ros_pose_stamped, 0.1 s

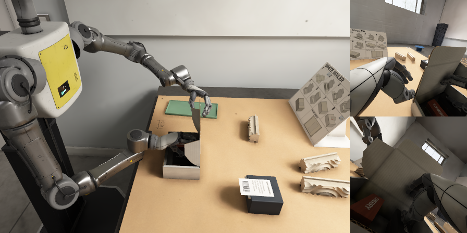R 598 -19 89, 75 0 -66, 66 1 75, 48, tips 14 21 133, 25 85 136, 7 84 135, -11 86 131. L 631 163 159, 0 -70 -71, -98 14 -14, 24, tips 15 -31 134, 25 -72 136, 6 -72 136, -11 -72 132. Base. Camera 617 -813 805, -8 82 -56, 100 9 -2
right_pose: {position: {x: 0.5983, y: -0.0191, z: 0.0894}, orientation: {x: 0.642, y: 0.648, z: 0.289, w: 0.290}}
right_gripper: {position: 0.0480}
right_thumb: {thumb_x: 0.0137, thumb_y: 0.0207, thumb_z: 0.1334}
right_index: {index_x: 0.0249, index_y: 0.0855, index_z: 0.1356}
right_middle: {middle_x: 0.0066, middle_y: 0.0843, middle_z: 0.1350}
right_ring: {ring_x: -0.0113, ring_y: 0.0861, ring_z: 0.1313}
left_pose: {position: {x: 0.6310, y: 0.1631, z: 0.1585}, orientation: {x: 0.587, y: -0.715, z: 0.294, w: 0.241}}
left_gripper: {position: 0.0242}
left_thumb: {thumb_x: 0.0154, thumb_y: -0.0313, thumb_z: 0.1337}
left_index: {index_x: 0.0247, index_y: -0.0717, index_z: 0.1356}
left_middle: {middle_x: 0.0064, middle_y: -0.0717, middle_z: 0.1357}
left_ring: {ring_x: -0.0110, ring_y: -0.0720, ring_z: 0.1316}
base: {forward: 0.0000, left: 0.0000, turn_left: 0.000}

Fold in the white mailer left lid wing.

right_pose: {position: {x: 0.5986, y: -0.0194, z: 0.0806}, orientation: {x: 0.643, y: 0.649, z: 0.287, w: 0.289}}
right_gripper: {position: 0.0760}
right_thumb: {thumb_x: 0.0097, thumb_y: -0.0053, thumb_z: 0.1314}
right_index: {index_x: 0.0249, index_y: 0.0856, index_z: 0.1356}
right_middle: {middle_x: 0.0066, middle_y: 0.0864, middle_z: 0.1361}
right_ring: {ring_x: -0.0113, ring_y: 0.0862, ring_z: 0.1313}
left_pose: {position: {x: 0.6231, y: 0.1470, z: 0.1597}, orientation: {x: 0.628, y: -0.677, z: 0.284, w: 0.260}}
left_gripper: {position: 0.0268}
left_thumb: {thumb_x: 0.0145, thumb_y: -0.0286, thumb_z: 0.1347}
left_index: {index_x: 0.0249, index_y: -0.0712, index_z: 0.1353}
left_middle: {middle_x: 0.0066, middle_y: -0.0723, middle_z: 0.1350}
base: {forward: 0.0001, left: 0.0000, turn_left: 0.000}
